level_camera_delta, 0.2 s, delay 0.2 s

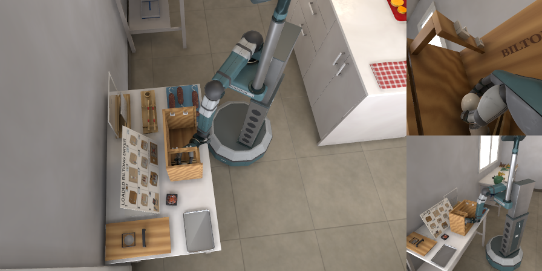R -88 1563 495, -6 23 -97, -88 -47 -6, 36, tips 15 19 124, 21 71 126, 4 71 125. Base. Camera 2426, 1 92 40, 100 -1 0

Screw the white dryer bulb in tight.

R501501500510500502486t501501500i500500500m500499500 B500500500
